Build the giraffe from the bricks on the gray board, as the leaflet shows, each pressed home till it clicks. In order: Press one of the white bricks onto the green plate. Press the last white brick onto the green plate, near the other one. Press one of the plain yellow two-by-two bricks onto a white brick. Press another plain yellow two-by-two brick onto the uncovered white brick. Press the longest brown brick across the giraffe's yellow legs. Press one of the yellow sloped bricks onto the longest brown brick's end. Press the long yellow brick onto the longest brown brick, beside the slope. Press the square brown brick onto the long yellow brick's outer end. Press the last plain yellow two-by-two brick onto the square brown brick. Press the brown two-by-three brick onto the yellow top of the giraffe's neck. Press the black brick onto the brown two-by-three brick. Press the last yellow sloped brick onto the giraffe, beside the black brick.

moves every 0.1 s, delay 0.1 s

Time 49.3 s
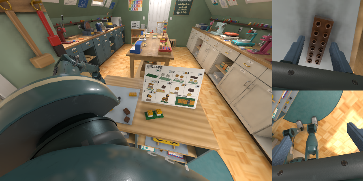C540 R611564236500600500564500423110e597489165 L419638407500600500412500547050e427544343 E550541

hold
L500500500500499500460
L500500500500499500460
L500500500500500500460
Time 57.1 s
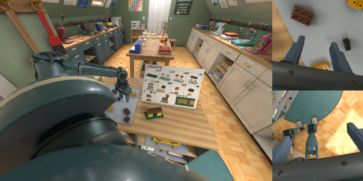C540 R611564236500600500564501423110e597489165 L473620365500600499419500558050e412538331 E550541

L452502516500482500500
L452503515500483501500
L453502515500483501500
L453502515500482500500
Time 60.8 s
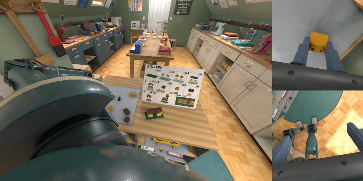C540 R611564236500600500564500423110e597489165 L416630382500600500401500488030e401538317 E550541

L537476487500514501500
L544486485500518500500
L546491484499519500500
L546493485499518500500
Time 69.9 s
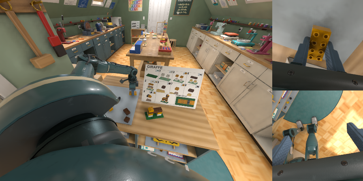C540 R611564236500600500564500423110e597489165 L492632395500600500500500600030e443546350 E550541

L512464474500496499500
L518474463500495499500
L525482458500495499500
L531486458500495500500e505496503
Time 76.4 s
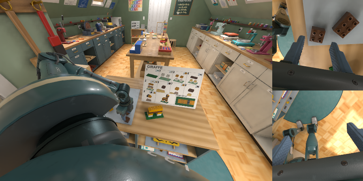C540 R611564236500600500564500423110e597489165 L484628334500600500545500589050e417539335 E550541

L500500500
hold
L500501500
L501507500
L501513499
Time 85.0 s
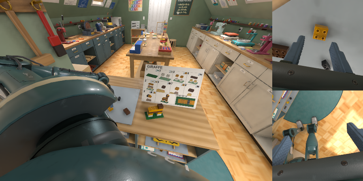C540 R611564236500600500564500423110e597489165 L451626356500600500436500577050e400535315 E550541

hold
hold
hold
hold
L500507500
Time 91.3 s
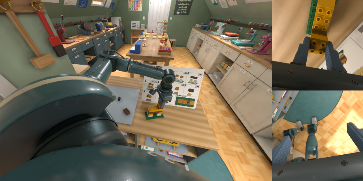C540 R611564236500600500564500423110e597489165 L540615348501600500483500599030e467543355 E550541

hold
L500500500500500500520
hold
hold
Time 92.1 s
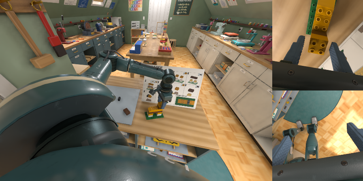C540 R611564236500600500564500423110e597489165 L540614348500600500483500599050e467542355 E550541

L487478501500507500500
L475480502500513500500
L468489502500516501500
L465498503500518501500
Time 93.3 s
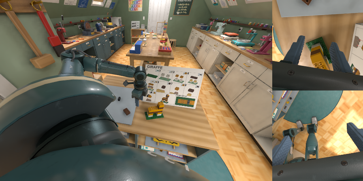C540 R611564236500600500564500423110e597489165 L501614350500600500552500585050e426540343 E550541

L468515502500517500500
L472515502500515501500
L476515502501513501500
L479515502501511500500
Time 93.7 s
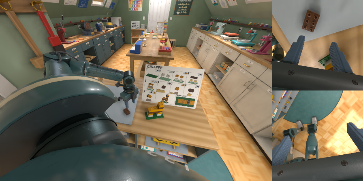C540 R611564236500600500564500423110e597489165 L487621351500600500572500570050e418539336 E550541

L485516501500508500500
L491516501500505500500
L497510501
L499503500
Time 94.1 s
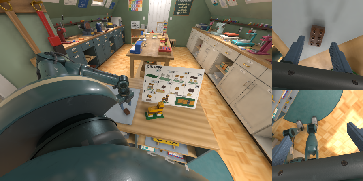C540 R611564236500600500564500423110e597489165 L481627352500600500579500562050e416538335 E550541

hold
hold
L500506500
L500514500
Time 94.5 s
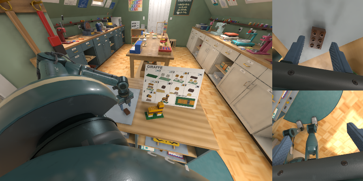C540 R611564236500600500564500423110e597489165 L481629352500600500579500562050e417538335 E550541

L499517500
L499517500
L500515500
L500513500
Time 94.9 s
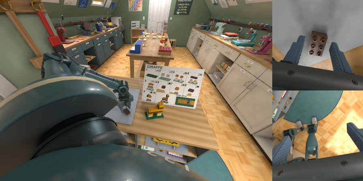C540 R611564236500600500564500423110e597489165 L481635351500600500579500562050e419539337 E550541

L500508500
hold
hold
L500499500500500500460
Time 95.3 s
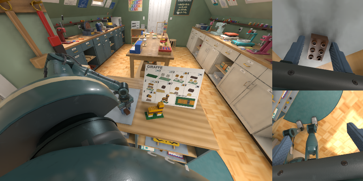C540 R611564236500600500564500423110e597489165 L481638351500600500579500562050e420540338 E550541

L500499500500500500460
L500500500500500500460
L500500500500500500462
hold
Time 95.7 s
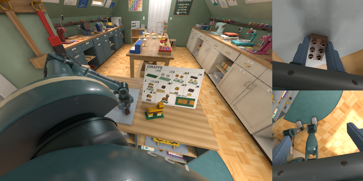C540 R611564236500600500564500423110e597489165 L481638351500600500579500562031e420540338 E550541

hold
L500499500
L500492500
L501482500500499500500
L505470499500497500500
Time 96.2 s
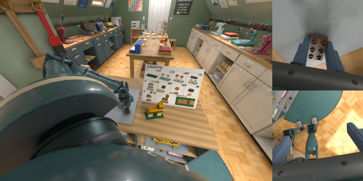C540 R611564236500600500564500423110e597489165 L481634351500600500578500562030e419539337 E550541

L512462499500494500500
L522462498499489500500
L530467498499485500500
L534473498500483500500
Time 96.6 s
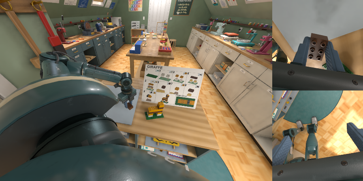C540 R611564236500600500564500423110e597489165 L490618351500600500568500574030e420539338 E550541

L535477497500482500500
Re500501500 L535479497499482500500e528500518
L535480498500482500500
L535481498500482500500
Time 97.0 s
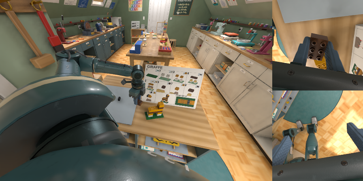C540 R611564236500600500564500423110e597489165 L505608350500600500545500589030e432539346 E550541

L534483497499483500500
L534484498500483499500
L534485498500482499500
L534487497500482500500
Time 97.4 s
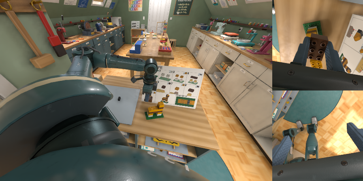C540 R611564236500600500564500423110e597489165 L520601349500600499519500598030e446538351 E550541

L534490497500483500500
L533496497500484500500e534494505
L530502498500484500500e532496504
L525508499500487499500
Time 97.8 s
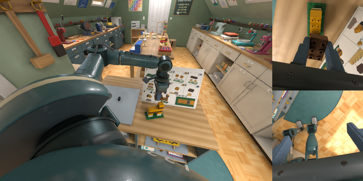C540 R611564236500600500564500423110e597489165 L535599348499600500494500600030e461536354 E550541

L520514499500490499500
L511517500500494500500
L505516500500498500500
L501510499
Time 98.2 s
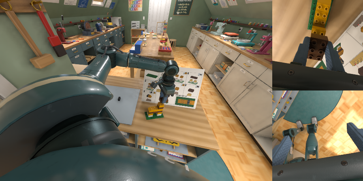C540 R611564236500600500564500423110e597489165 L541606348500600499484501599030e467539355 E550541

hold
L500500500
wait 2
L498501500
L497502500500499501500
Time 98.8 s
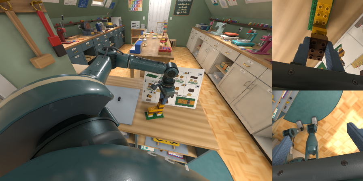C540 R611564236500600500564500423110e597489165 L541606348500600499484501599030e467539355 E550541

L498503500
L500504500
L500505500
L500505500
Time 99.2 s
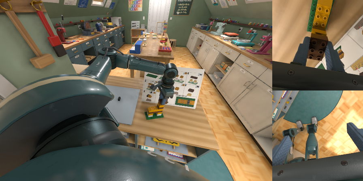C540 R611564236500600500564500423110e597489165 L540608348499600499483500599030e467540355 E550541

L500507500
L500508500
L500511500
L500513500
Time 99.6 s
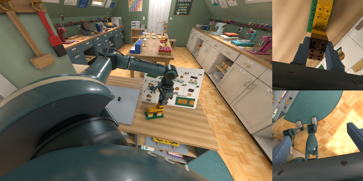C540 R611564236500600500564500423110e597489165 L540610348499600500483500599030e467541355 E550541

hold
L500512500
L500507500
L500501500
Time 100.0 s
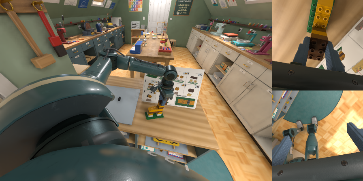C540 R611564236500600501564500423110e598489165 L540610348499600500483500599030e468541355 E550541

L500500500
hold
hold
hold
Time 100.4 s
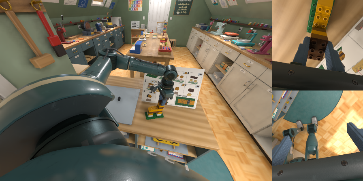C540 R611564236500600500564500423110e597489165 L540610348499600500483500599030e467541355 E550541

L500500500500500500520
hold
hold
hold
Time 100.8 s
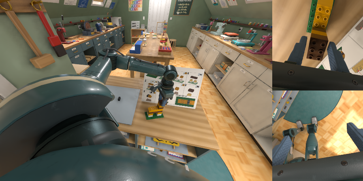C540 R611564236500600500564500423110e597489165 L540610348499600500483500599050e467541355 E550541

L500498500
L500490500
L497482501
L484478507500502500500
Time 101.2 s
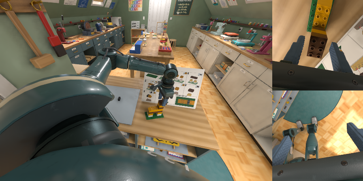C540 R611564236500600500564500423110e597489165 L540606348499600500483500599050e466539355 E550541

L468480515500504500500
L457489520500504500500
L452500522500505500500
L451508522500505500500
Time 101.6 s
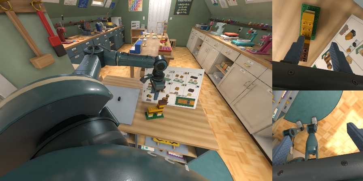C540 R611564236500600500564500423110e597489165 L522600356500600500489500599050e448538352 E550541

L451513522500505500500
L453516522500505500500
L452518522500505501500
L452518522500505501500
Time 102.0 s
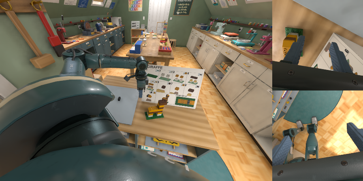C540 R611564236500600500564501423110e597489165 L503606364500600500496500600050e434539347 E550541

L454518522500505500500
L453520522500505500500
L454520521500505500500
L459519519501504500500
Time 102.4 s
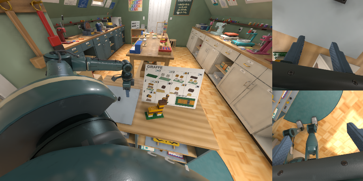C540 R611564236500600500564500423110e597489165 L480615375500600499505501600050e419538337 E550541

L464518517501504500500
L471517514500503500500e494501494
L476517512500502500500e497502496
L484517508e500502499
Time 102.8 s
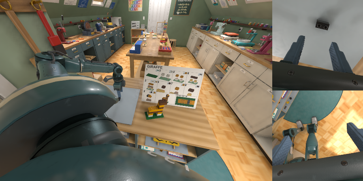C540 R611564236500600500564500423110e597489165 L467622381500600500509500600050e416537335 E550541

L491515504501501500500
L496510501
hold
hold
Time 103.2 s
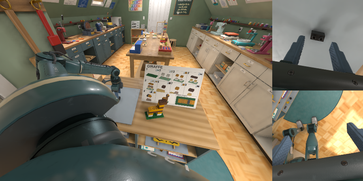C540 R611563236500600500564500423110e597489165 L463627382500600500511500599050e416538335 E550541

hold
hold
hold
L501500500
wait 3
L500507500
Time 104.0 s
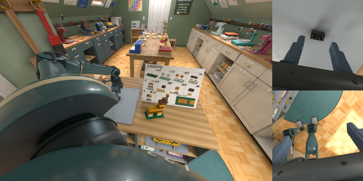C540 R611563236500600500564500423110e597489165 L464627382500600500511500599050e416538335 E550541

L500514500
L500517499
L500517499
L500515500
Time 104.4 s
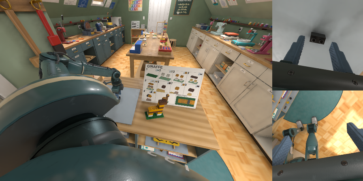C540 R611563236500600500564500423110e597489165 L464633382500600500511500599050e419539337 E550541

L500512500
L500507500
hold
hold
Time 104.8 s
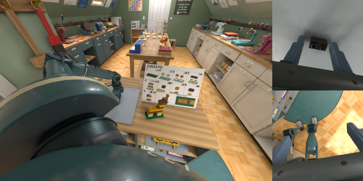C540 R611563236500600500564500423110e597489165 L464637382500600500511500599050e420540338 E550541

L500500500500500500460
L500500500500500500460
L500500500500500500460
L500500500500500500461
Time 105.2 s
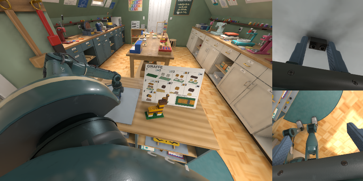C540 R611563236500600500564500423110e597489165 L464637382500600500511500599034e420540338 E550541

hold
hold
L500498500
L500491500
L501481500
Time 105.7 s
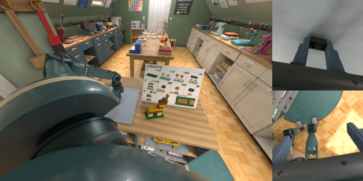C540 R611563236500600500564500423110e597489165 L464636382500600500511500599030e419539337 E550541

L506470497
L513462493499499500500
L524462488499497500500
L533465484500496500500
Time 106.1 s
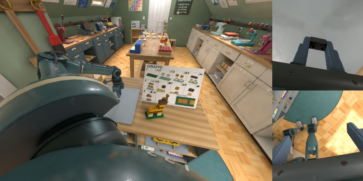C540 R611563236500600500564500423110e597489165 L468622380500600500509500600030e416537335 E550541

L539471482500496500500
L542475481499496500500
L543476480499495500500
L542478480499495500500
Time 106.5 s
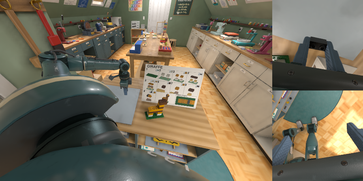C540 R611563236500600500564500423110e597489165 L486609372500600500503500600030e422538339 E550541

L543478480500496500500
L543478480500496500500
L545479479499495500500e532499518
L544481479499495500500e535497517
